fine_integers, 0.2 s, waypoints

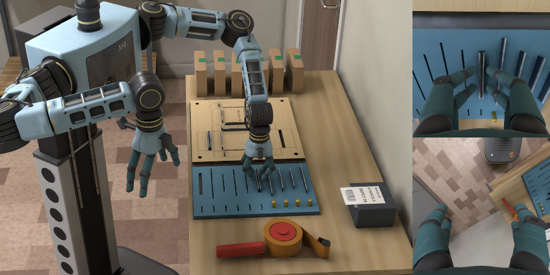R 437 -255 1168, 0 0 -100, 0 100 0, 112, tips 19 -66 131, 19 66 131, -19 66 131, -19 -66 131. L 453 239 841, 0 0 -100, 83 56 0, 15, tips 19 16 131, 19 -16 131, -19 -16 131, -19 17 131. Base. Camera 1151 -1137 2056, -44 69 -57, 85 53 -2
43733,-25491,116818,4,-31394,-8,11170,1858,-6585,13116,1857,6569,13122,-1857,6569,13122,-1857,-6569,13122,45289,23926,84096,-14691,-27766,0,1532,1857,1562,13112,1857,-1590,13139,-1857,-1580,13141,-1857,1665,13102,0,0,0

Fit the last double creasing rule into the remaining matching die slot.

43736,-25502,116817,11,-31398,-6,11170,1858,-6583,13117,1857,6567,13123,-1857,6567,13123,-1857,-6567,13123,45287,24012,83182,-14695,-27769,-7,631,1857,1072,13110,1857,-995,13137,-1857,-985,13140,-1857,1217,13100,0,-13,0
